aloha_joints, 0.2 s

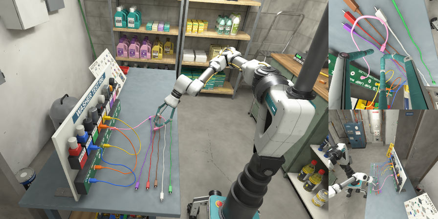R joints 87 76 -108 134 53 -46 -50, 536 -232 56, 42 31 -85, -51 86 6, 21, tips 0 -40 200, 5 3 199, -5 1 198. Torso joints 299. Base. Camera 395 642 783, 10 -81 -57, -99 -16 6
[1.514, 1.331, -1.883, 2.332, 0.922, -0.798, -0.878, 0.12, 0.000, -0.040, 0.200, 0.005, 0.003, 0.199, -0.005, 0.001, 0.198, 0.299, 0.000, 0.000, 0.000]

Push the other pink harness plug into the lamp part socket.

[1.508, 1.333, -1.886, 2.331, 0.918, -0.794, -0.879, 0.10, 0.000, -0.040, 0.200, 0.003, 0.002, 0.198, -0.003, 0.002, 0.198, 0.299, 0.000, 0.000, 0.000]
